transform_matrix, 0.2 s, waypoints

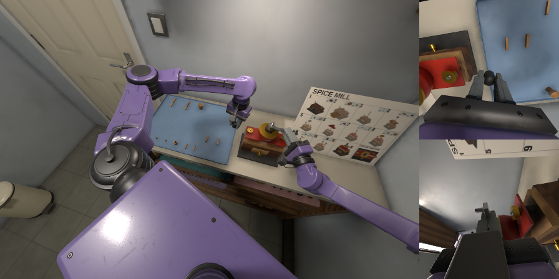R 573 14 179, 67 74 0, 0 1 -100, 7. L 507 221 127, 0 0 -100, -7 100 0, 25. Base. Head 40 58. Camera 103 45 660, 41 34 -85, 64 -77 0
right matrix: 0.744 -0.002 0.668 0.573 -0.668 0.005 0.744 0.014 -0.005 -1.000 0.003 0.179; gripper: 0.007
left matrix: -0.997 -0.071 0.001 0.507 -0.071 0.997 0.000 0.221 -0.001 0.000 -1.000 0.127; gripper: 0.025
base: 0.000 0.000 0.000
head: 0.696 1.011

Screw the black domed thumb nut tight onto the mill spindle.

right matrix: 0.744 -0.001 0.668 0.573 -0.668 0.004 0.744 0.014 -0.003 -1.000 0.003 0.179; gripper: 0.000
left matrix: -0.936 -0.352 0.001 0.521 -0.352 0.936 0.000 0.172 0.000 0.000 -1.000 0.178; gripper: 0.000
